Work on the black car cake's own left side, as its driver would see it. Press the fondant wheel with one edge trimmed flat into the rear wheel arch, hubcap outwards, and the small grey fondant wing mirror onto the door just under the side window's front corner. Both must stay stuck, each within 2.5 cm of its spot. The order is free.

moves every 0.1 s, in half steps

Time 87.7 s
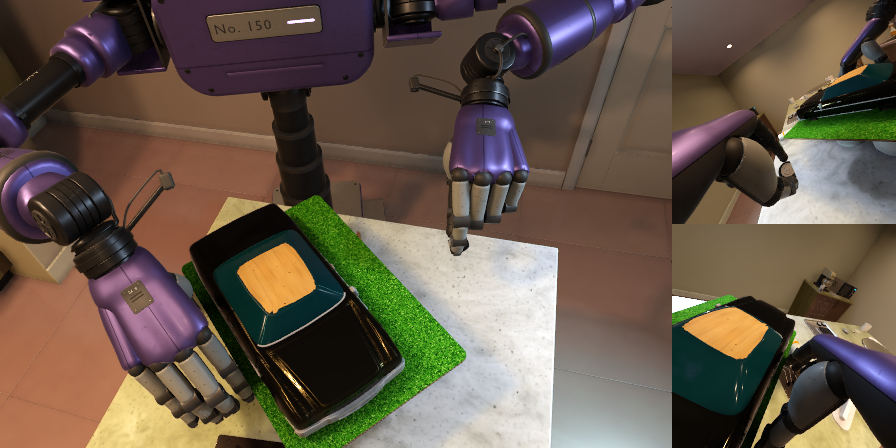C549 R428702360514598510555501416168t527482716i537683718m507683719r478684713l451681680e301653453 L538694412485590459512542590019t526446717i526380719m511422616r482428603l462429593e653638547

R502496504 L489476498487550482500
L489480500488546483500
L490480502488540486500
R500498503500502500500 L487482502488536489500
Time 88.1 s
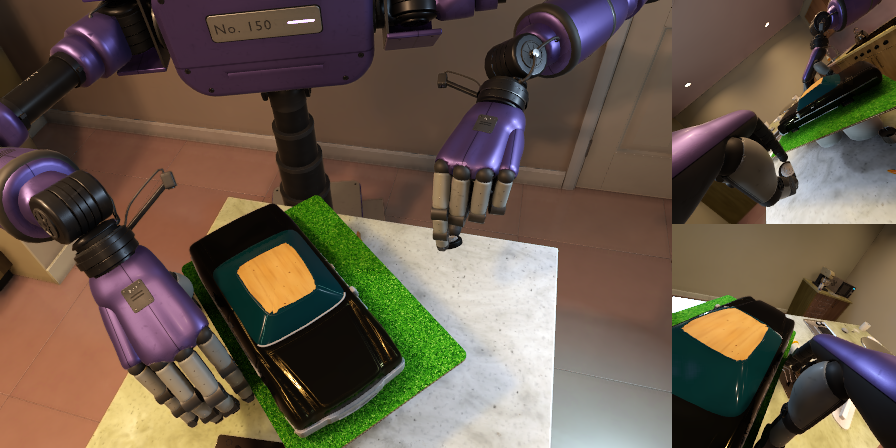C549 R428702361514598510554501416168t527482716i537683718m507683719r478684713l451681680e301653453 L535691412484590459548544576019t526446717i526380719m511422616r482428603l462429593e655640552

L485484508488534492500t499496499i501505499m500500499r500499499
L482486513487532493500
R502498504 L481486515487532493500
L478488518489532495500
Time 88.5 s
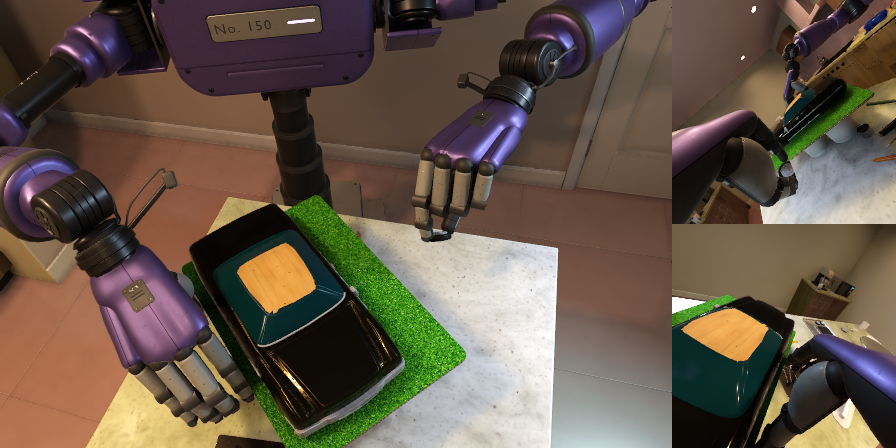C549 R428702361514598510553501416168t527481716i537683718m507683719r478684713l451681680e301653453 L530688414480587455569545557019t525446717i527380719m511422615r483427602l462429593e655640553

L474488522489530495500
L473490526487530496500e495494473
L471490528489532498500e495502468
L470490526489532498500e493504461
